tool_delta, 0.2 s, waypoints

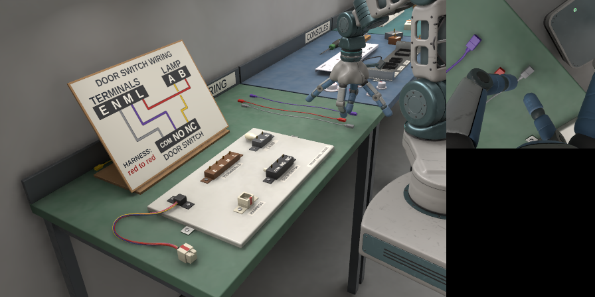R 335 546 1217, -2 100 -1, -57 -2 -82, 20, tips 0 -19 158, 124 0 138, 0 19 157, -124 0 138. Base. Camera 601, -4 47 88, 100 8 0

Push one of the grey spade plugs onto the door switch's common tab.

R509501507502502500501t500499500i500500500m500500500r500500500 B500500500
